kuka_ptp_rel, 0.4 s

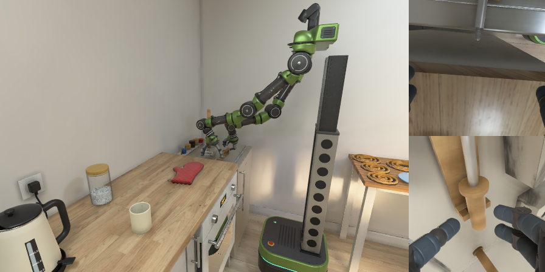R joints -31 24 56 -11 -99 49, 568 -59 921, 46 -46 -76, 85 -4 53, 37, tips 0 -27 145, 12 27 147, -12 27 147. L joints 0 39 37 0 -116 0, 600 221 945, 0 0 -100, -100 0 0, 126, tips 0 75 145, 12 -74 147, -12 -74 147. Torso joints 816. Base. Camera 58 1584 1513, 39 -88 -28, -92 -40 -1

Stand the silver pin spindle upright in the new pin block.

R: PTP_REL {A1 0.81, A2 6.67, A3 -15.64, A4 -0.20, A5 8.97, A6 0.94}
R: GRIP(35.1)
R: SET_thumb({thumb_x 0.0, thumb_y -5.1, thumb_z 2.7})
R: SET_index({index_x 0.0, index_y 3.5, index_z 0.0})
R: SET_middle({middle_x 0.0, middle_y 3.5, middle_z 0.0})
L: PTP_REL {A1 -0.01, A2 -0.19, A3 0.40, A4 0.00, A5 -0.18, A6 0.01}
